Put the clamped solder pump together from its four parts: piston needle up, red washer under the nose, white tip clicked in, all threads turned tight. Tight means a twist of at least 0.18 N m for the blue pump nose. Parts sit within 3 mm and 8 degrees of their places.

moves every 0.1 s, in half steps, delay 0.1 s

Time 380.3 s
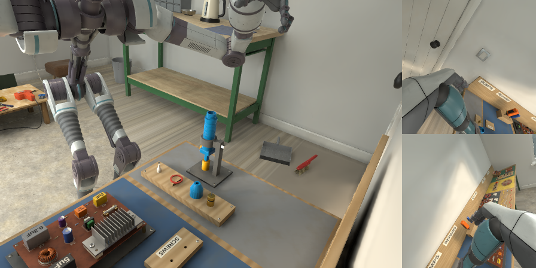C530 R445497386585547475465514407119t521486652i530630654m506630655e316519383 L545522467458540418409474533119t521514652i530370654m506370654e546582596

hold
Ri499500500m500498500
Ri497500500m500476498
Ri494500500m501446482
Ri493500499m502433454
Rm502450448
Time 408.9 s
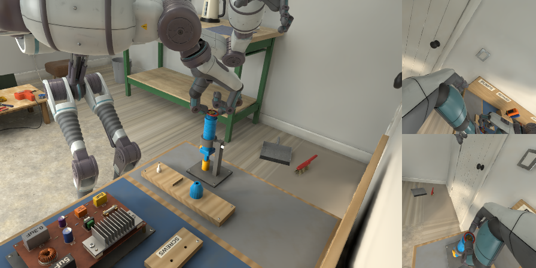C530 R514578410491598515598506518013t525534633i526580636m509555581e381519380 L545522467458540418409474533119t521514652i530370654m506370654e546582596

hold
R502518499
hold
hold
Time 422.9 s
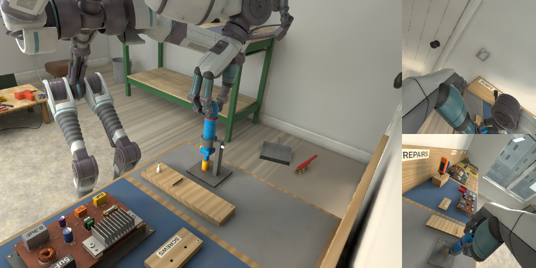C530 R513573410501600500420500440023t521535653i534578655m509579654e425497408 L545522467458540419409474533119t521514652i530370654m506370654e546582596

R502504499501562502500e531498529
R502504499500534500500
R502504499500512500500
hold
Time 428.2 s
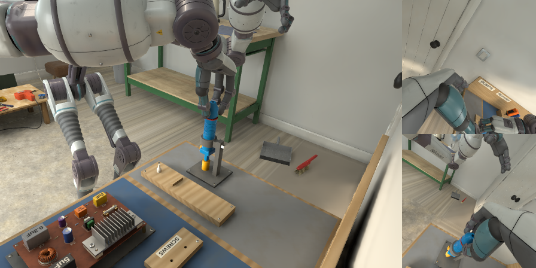C530 R513574410500600500565500576024t521534653i534578655m509578654e389533379 L545522467458540418409474533119t521514652i530370654m506370654e546582596

R498496499500576500500t503517496i499491497m499492497e447446494
R500496500499578498500t503518495i498490497m499491496
R500496500498576499500
R500496500499576498500
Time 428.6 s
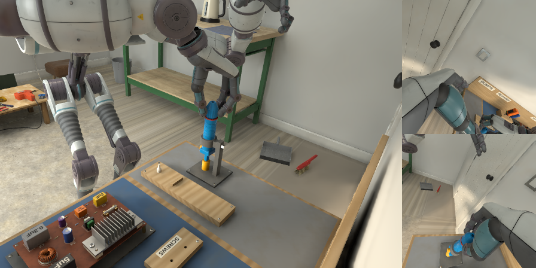C530 R513574410499600500593501536023t520535653i534578655m509578654e379524378 L545522467458540418409474533119t521514652i530370654m506370654e546582596

R500496500499574498500e489434513
R500496500498574499500e505466509
R501496502498578501500e525520499
R500496500498586501500e545546498
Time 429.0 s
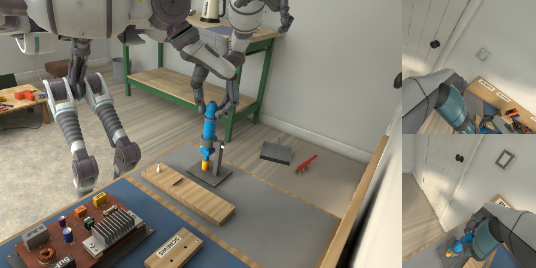C530 R513574410499600500597501476023t521535653i534579655m508578654e377514380 L545522468458540418409474533119t521514652i530370654m506370654e546582596

R500498500498592501500
R501496502498596501500
R502496501498600501500e589458538
R502498501498600501500e594446547
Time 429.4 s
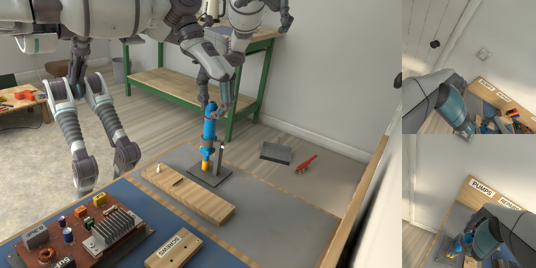C530 R513574410500600501562501422023t521535653i534578655m508578654e388518381 L545522467458540419409474533119t521514652i530370654m506370654e545581596

R502496501497600503500
R502496501499600502500e597452559
R502498501499600502500e592434570
R501496502499600502500e586440572
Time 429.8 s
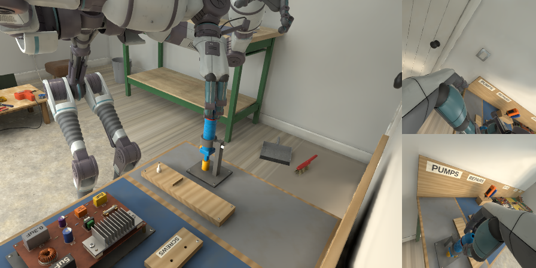C530 R513574410501600501504501400023t520534653i533578655m508578654e406510391 L545522467458541419409474533119t521514652i530370654m506370654e546581596

R501496502499600504500e580452572
R502498501501600504500e574452575
R502496501501594502500e563468564
R501496502501578502500e550474555
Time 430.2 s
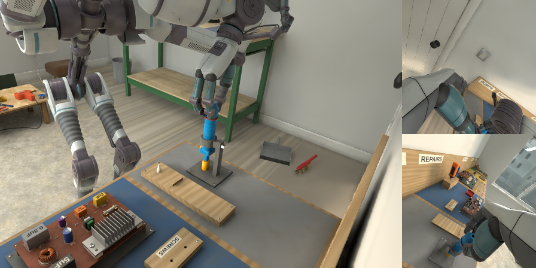C530 R513574410501600500431500428023t519534653i533578655m508578654e422498405 L545522467458540419409474533119t521514652i530370654m506370654e546581596

R502496501501556502500t505519495i499490497m500493497e534482541
R502496501501530502500
hold
hold
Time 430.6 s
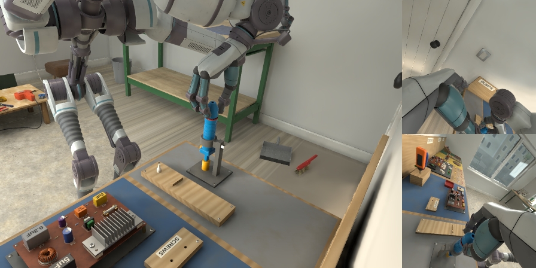C530 R513574410500600499411499455023t520535653i534578655m509578654e429495413 L545522467458540419409474533119t521514652i530370654m506370654e546582596

R501496502502496499500t504516496i498492497
R502496501502492499500t502507499i499497499m500497499
R502496501502490499500t499500500i500501500m500501500
R501496502502488499500t500499500
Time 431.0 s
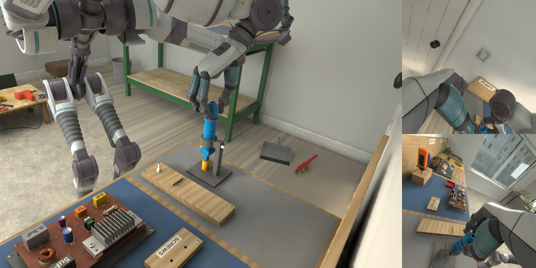C530 R513574410500600499412499452024t520534653i534579655m509579654e429495413 L545522467458540419409474533119t521514652i530370654m506370654e546582596

R501496502502478499500m500501500
R500498500502464499500t500499500i500500499
R500498500500438500500t500498500i500501500m500502500e466472489
R500500500500416500500t500494500i500507500m500506500
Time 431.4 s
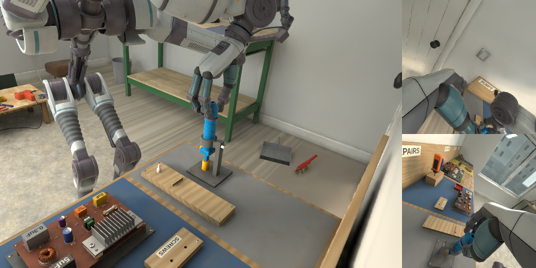C530 R513574410500600500423500436027t520532653i534580655m508580655e427493412 L545522467458540418409474533119t521514652i530370654m506370654e546582596

R501500502500404500500t501492500i499510500m500509500
R500500500500402500500t501496500i499507500e425506444
R499500498499402498500t501500500m500503500
R498504499501402498500
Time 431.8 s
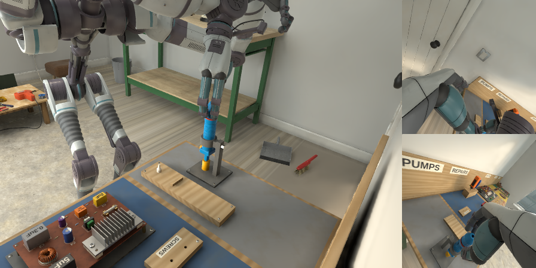C530 R513573410499600499482499402043t521526653i533589655m509589655e415490405 L545522468458540418409474533119t521514652i530370654m506370654e546582596

R498500501501402498500i500499500e404508445
R498500501502402499500
R498498501502402499500e403528448
R498502499504402499500e405540449
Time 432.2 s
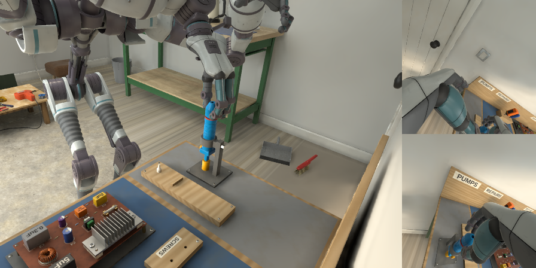C530 R513573410498600499550500413040t521528653i533588655m509589655e397492394 L545522468458540418409474533119t521514652i530370654m506370654e545582596

R499502496503406497500
R499502496503412497500e431550461
R499502498503420497500
R500500500504426499500
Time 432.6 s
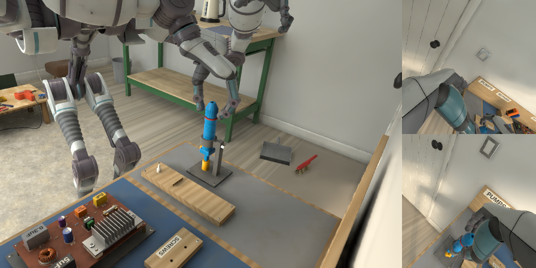C530 R513574410499600499593500462040t521528653i533588655m509589655e381501385 L545522467458540418409474533119t521514652i530370654m506370654e546582596

R499502498504428499500e482556478
R501502498504430499500
R501502498504430499500
R499504498502430501500
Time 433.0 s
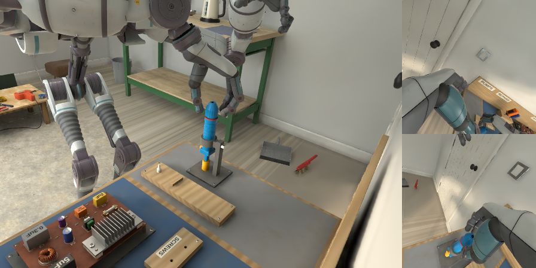C530 R513573410500600499599500513040t521528653i533588655m509589655e376511380 L545522467458540418409474533119t521514652i530370654m506370654e546582596

R499502498502426501500e531566492
R502502499502424501500
R502502501502428501500
R501504502503434503500e558542509
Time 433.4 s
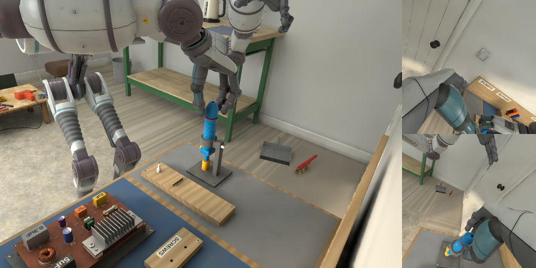C530 R513573410501600498579500562040t521528653i533588655m509589655e381525378 L545522467458540418409474533119t521514652i530370654m506370654e546581596

R500502500503454503500
R500500500502478501500
hold
hold
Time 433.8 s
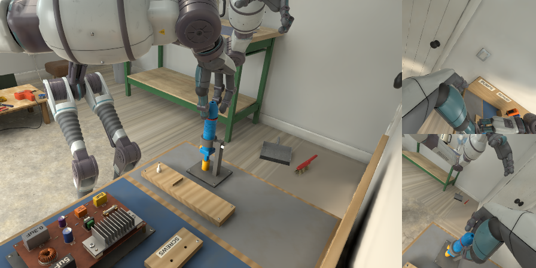C530 R513573410501600500559500581040t521528653i533588655m509589655e390531380 L545522467458540419409474533119t521514652i530370654m506370654e545581596

hold
hold
Rt500503500i500497500m501498500
Rt500506500i500494500m501495500
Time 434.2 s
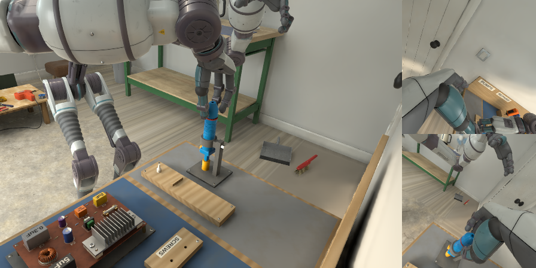C530 R513573410500600500559500581040t521528653i533588655m509589655e390531380 L545522467458540418409474533119t521514652i530370654m506370654e545581596

Rm500495500
Rt500505500i500494500m500495500
Rt500505500i500494500m500495500
Rt500500499i500494500m500495500
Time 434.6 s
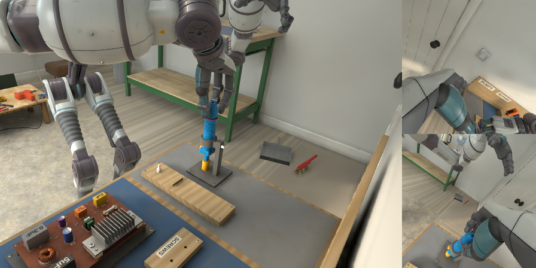C530 R513573410500600500559500580028t521533654i533581655m509583655e390531380 L545522467458540418409474533119t521514652i530370654m506370654e545581596

Rt500499500i500499500m500495500
Rt501506499i500496499m500498499
Rt501514497i499494498m500496498
Rt502519495i499492497m499495497
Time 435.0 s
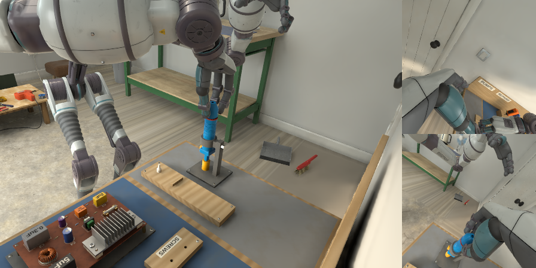C530 R513573410500600500559500581026t521533654i534579655m509580655e390531380 L545522467458540418409474533119t521514652i530370654m506370654e545581596

R500500500500504500500t501514497i499493498
R500500500500522500500
R500500500500542500500m500495498e465474493
R500500500500562500500
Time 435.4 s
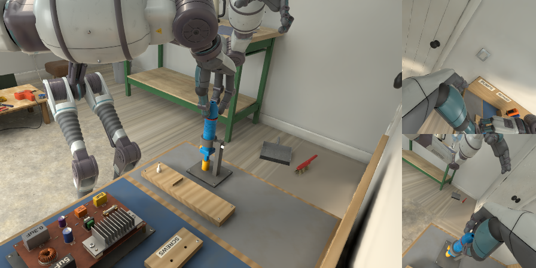C530 R513574410500600500567500574024t521535653i534579655m509580654e388531379 L545522467458540419409474533119t521514652i530370654m506370654e545581596

R500500500500576500500t502514496i499492498e443442497
R500500500499578498500t502516496i498491498m500494498
R500500500499574498500t502518495i498490497m500493497
R502500499499572498500e479428514
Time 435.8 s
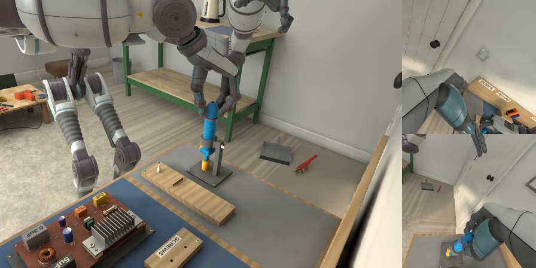C530 R513574410499600500595501531023t521536653i534579655m509580654e379520379 L545522467458540418409474533119t521514652i530370654m506370654e546582596

R502500499499572498500
R500500500498570499500e504452515
R502500499498572501500e519502503
R502500499500580500500e534538495
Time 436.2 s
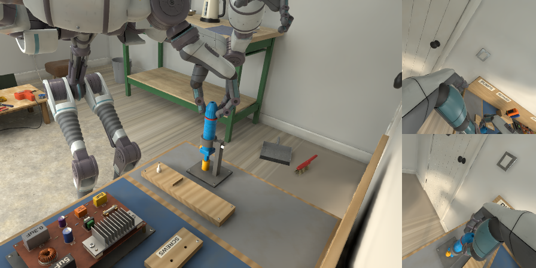C530 R513574410500600500598500481023t521536653i534579655m509580654e376507382 L545522468458540418409474533119t521514652i530370654m506370654e546582596

R502500499500588500500
R502500499498594501500
R502500501498598501500
R502500499498600501500e592474539
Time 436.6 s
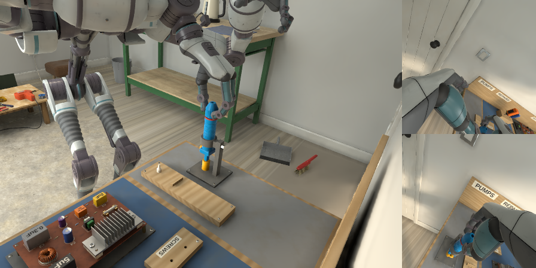C530 R513574410500600501567501426023t521536653i534579655m509580654e386510383 L545522467458540419409474533119t521514652i530370654m506370654e545581596

R502500499499600502500e598470548
R502500499499600502500e598464556
R502500499499600504500
R502500499499600504500e591490554
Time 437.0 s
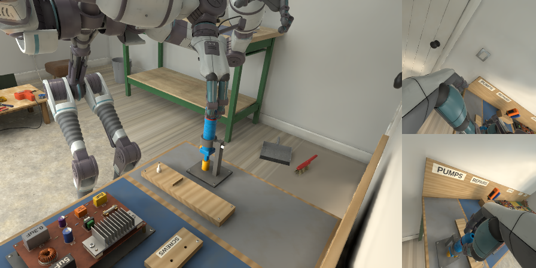C530 R513574410502600501502501400023t521535653i534578655m509580654e404504392 L545522467458540419409474533119t521514652i530370654m506370654e546581596

R502502499499600504500e587480561
R500500500499600504500e577460570
R501500502501598504500e568464568
R501500502501586502500e556468561
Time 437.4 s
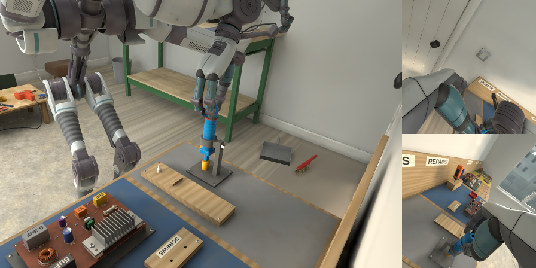C530 R513574410501600500436500423023t520535653i534578655m509580654e421500403 L545522467458540419409474533119t521514652i530370654m506370654e546581596

R500500500501568502500e541484543
R501500502501540502500
R501500502
hold
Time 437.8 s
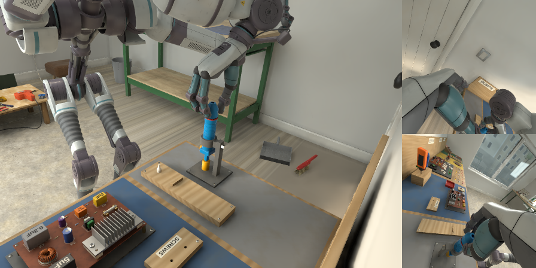C530 R513574410500600499411500455023t520535653i534578655m509580654e429496412 L545522467458540418409474533119t521514652i530370654m506370654e546581596

hold
hold
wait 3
Rt504518495m499493498
hold
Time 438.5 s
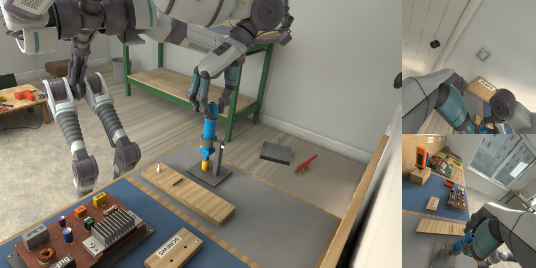C530 R513574410500600500411500455023t521536653i534579655m509580654e429496412 L545522467458540419409474533119t521514652i530370654m506370654e546582596

hold
R501500502500498500500t501510498i499494499m500496499
R501500502500494500500t499501500i500499500m501500500
R501500502500490500500t499499500i500500499m500501500
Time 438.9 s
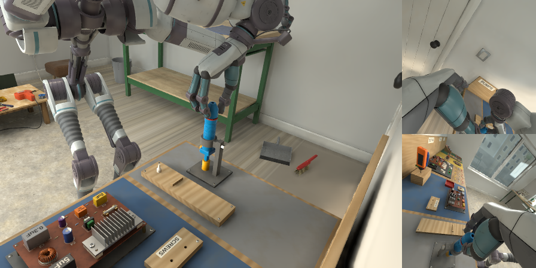C530 R513574410500600500411500454024t522536653i534580655m509580654e429496412 L545522467458540419409474533119t521514652i530370654m506370654e546582596

R501500502500488500500t499499500i500500499
R501500502500480500500t499499500i500500499m500501500
R500500500500464500500t500499500i499500500m500501500e482480496
R500500500502438499500t500496500i499503500m500505500
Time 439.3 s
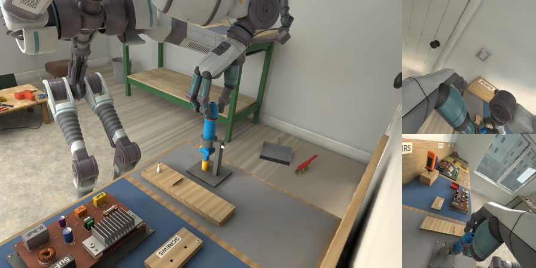C530 R513574410499600500418499443027t521534653i534582655m509582654e428495412 L545522467458540419409474533119t521514652i530370654m506370654e546582596

R500498500500416500500t500494500i499508500m500509500
R498498501499404498500i500508500m500509500e435472468
R498500501499402498500i500505500m500504500e423500446
R498498499499402498500i501500500m500499500
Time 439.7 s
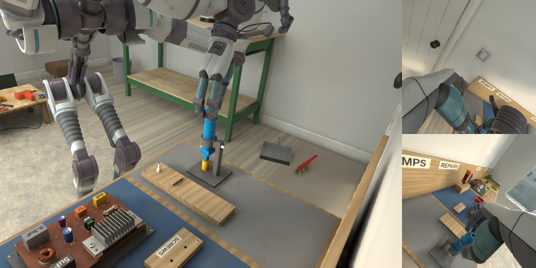C530 R513574410499600500465499406041t521528653i533589655m509591654e419490408 L545522467458540418409474533119t521514652i530370654m506370654e545582596

R499502496502402499500i500498500
R499498498502402499500e406514445
R498500501501402498500
R498500501501402498500e403528448
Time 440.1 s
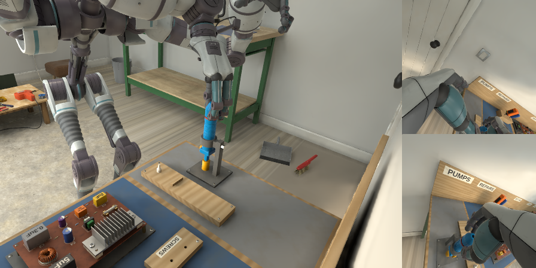C530 R513574410498600499535500406040t521528653i534588655m509589654e402493396 L545522467458540418409474533119t521514652i530370654m506370654e546582596

R498502499503404497500
R499498496503408497500e418540458
R499500496503412497500
R501500498503420497500
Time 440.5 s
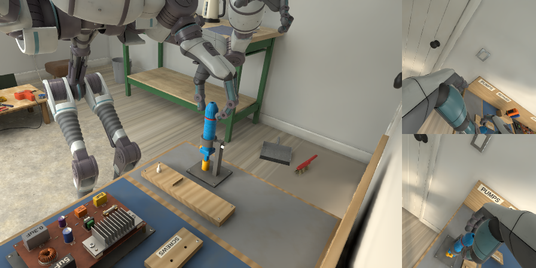C530 R513574410499600499586500449040t521528653i533588655m509589654e384499386 L545522467458540418409474533119t521514652i530370654m506370654e546582596

R499502498504426499500e464550475
R499502498502430499500
R501500498502430499500
R501502498504430499500
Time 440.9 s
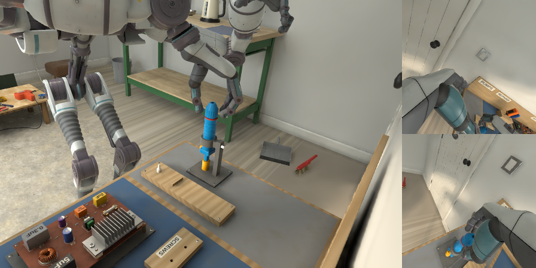C530 R513574410500600498600500500040t521528653i533588655m509589654e376509381 L545522467458540418409474533119t521514652i530370654m506370654e546581596

R501502496504430501500e517568487
R499502496502428501500
R500500500502424501500
R501502502502426501500e553550504
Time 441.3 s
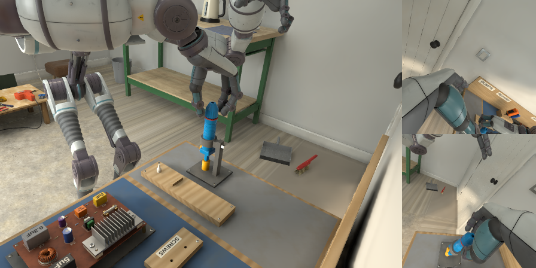C530 R513574410500600498587500550040t521528653i533588655m509588654e379522378 L545522467458540419409474533119t521514652i530370654m506370654e546581596

R502502501502434501500
R502498499502454501500
R500500500503478503500
hold
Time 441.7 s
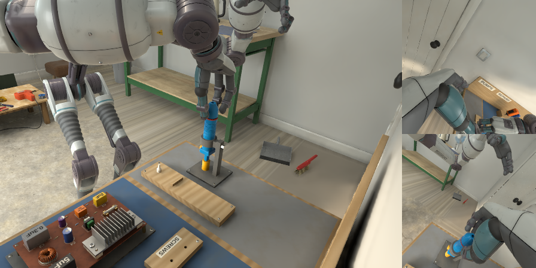C530 R513574410501600500560500580040t521528653i533588655m509588654e389531379 L545522467458540419409474533119t521514652i530370654m506370654e546581596

hold
hold
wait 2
R499502498
hold
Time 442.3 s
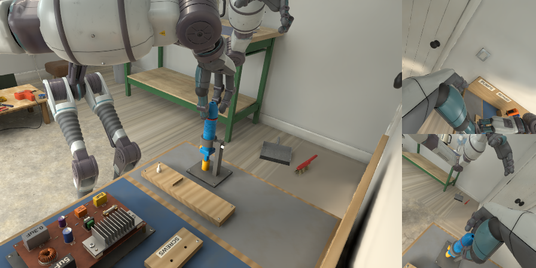C530 R513574410500600500559500581040t521528653i533588655m509588654e390532380 L545522467458540418409474533119t521514652i530370654m506370654e545582596

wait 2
Rt500502500i500498500m500498500
Rt500505500i500495500m500495500
Ri500495500
Rt500505500i500495500m500495500
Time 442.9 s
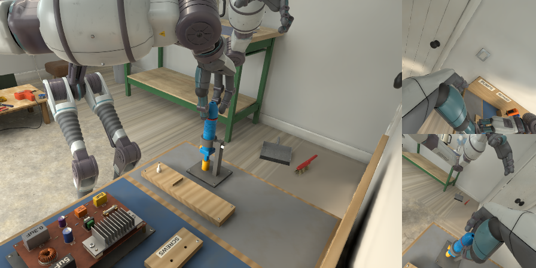C530 R513574410500600500559500581036t521530653i533586655m509587654e390532380 L545522467458540418409474533119t521514652i530370654m506370654e545582596

Rt500505500i500495500m500495500
Ri500495500m500495500
Rt500499500i500494500m500495500
Rt501505499i500498499m500499499
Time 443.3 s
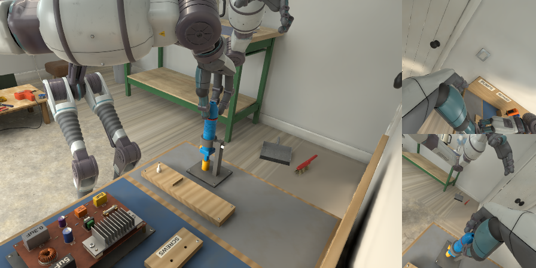C530 R513574410500600500559500581027t521534654i534581655m509581655e390532380 L545522467458540418409474533119t521514652i530370654m506370654e545582596

Rt501512497i499496498m500496498
Rt502520495i499494497m500494497
R500500500500504500500t502519495i499492498
R500498500500522500500i499491498m500492497
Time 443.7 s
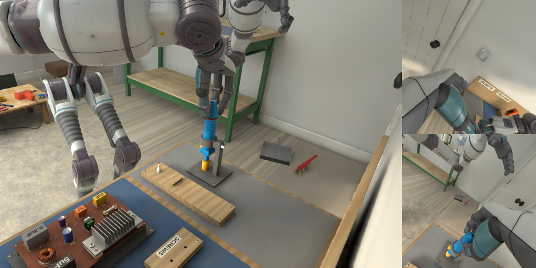C530 R513574410500600500559500581024t521535653i534580654m509580654e390532380 L545522467458540419409474533119t521514652i530370654m506370654e545582596

R500498500500542500500e461476492
R500498500498562499500
R500498500498576499500e445444496
R502498499499578498500
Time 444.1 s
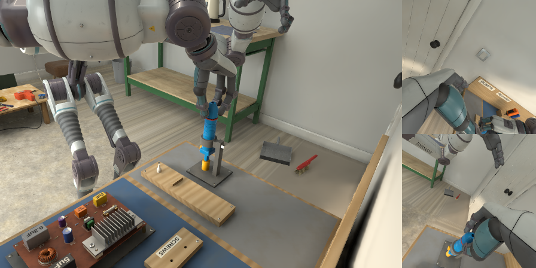C530 R513574410499600500579501562024t522536653i534579655m509580654e384527378 L545522467458540419409474533119t521514652i530370654m506370654e546582596

R502498499501574498500e465430508
R502498499499572498500
R502498501499572498500
R502500501500572500500e506454515
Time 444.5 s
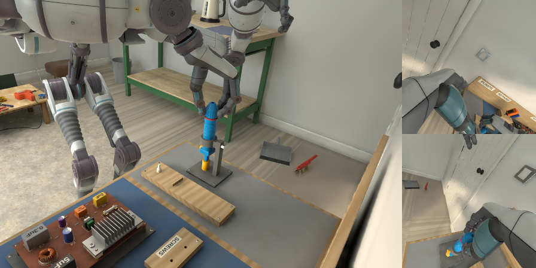C530 R513574410499600500599501512024t522535653i534579655m509580654e376513380 L545522467458540418409474533119t521514652i530370654m506370654e545581596

R502500499500572500500e520498505
R502500499498580501500e536538496
R502500499498590501500
R502500499498598501500
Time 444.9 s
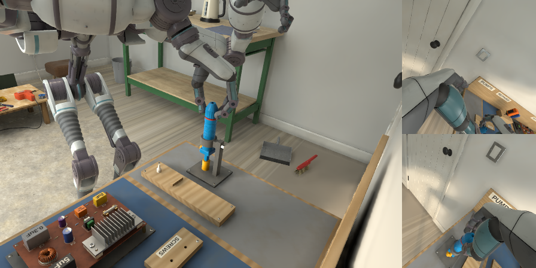C530 R513574410500600501592501460023t522535653i534579655m509580654e379512381 L545522467458540418409474533119t521514652i530370654m506370654e546582596

R502500501498600501500
R502500501499600502500e594472541
R502500499499600502500e599460552
R502500499499600502500e600466556
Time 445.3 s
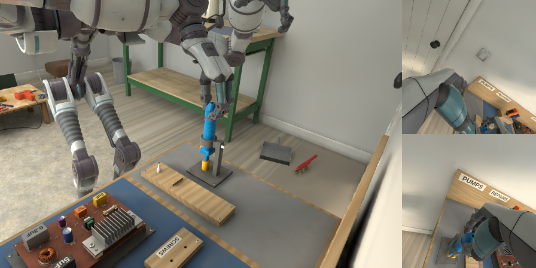C530 R513574410501600501544501410023t522535653i534579655m509579654e395508386 L545522467458540418409474533119t521514652i530370654m506370654e546581596

R502500501499600504500e599476558
R502500499499600504500e594472564
R502500501499600504500e588478563
R502500501499600504500e579470568
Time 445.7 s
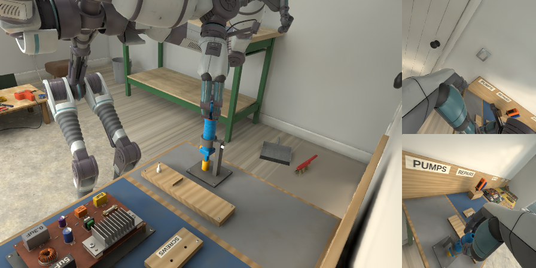C530 R513574410501600501474501403023t521535653i534578654m509579654e413502397 L545522467458541419409474533119t521514652i530370654m506370654e546581596

R501500502501598504500e571466570
R501500502501584502500e554476556
R501500502501566502500e538498533
R501500502502538501500
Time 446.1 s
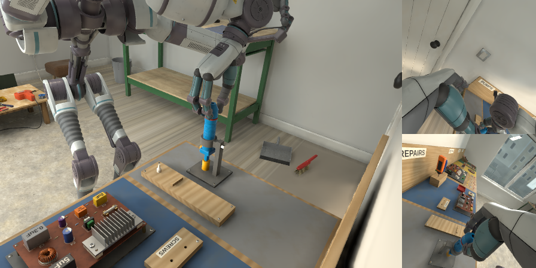C530 R513575410501600499420500441023t521535653i534579655m509580654e426496410 L545522467458540419409474533119t521514652i530370654m506370654e546582596

hold
R501500502502502501500
hold
hold
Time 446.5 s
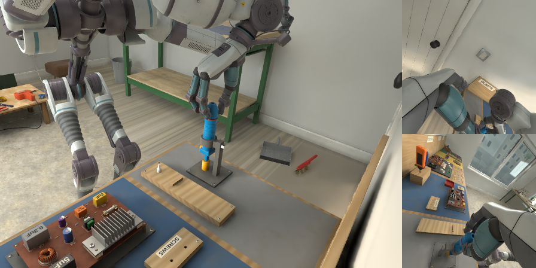C530 R513575410500600500411500455023t521535653i534579655m509580654e429497411 L545522467458540419409474533119t521514652i530370654m506370654e546582596

hold
R501498502
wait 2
R501498502500496500500t501509498i499496499m500496499
R501498502500492500500t500499500i500499500m500499500
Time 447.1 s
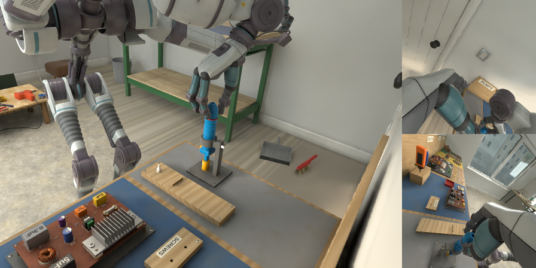C530 R513575410500600500411500455023t521535653i534579655m509580654e429497411 L545522467458540419409474533119t521514652i530370654m506370654e546582596

R501498502500492500500i500501500m500501500
R501500502500490500500t499499500
R501500502500478500500t499499500m500501500
R500500500500464500500i500500499m500501500
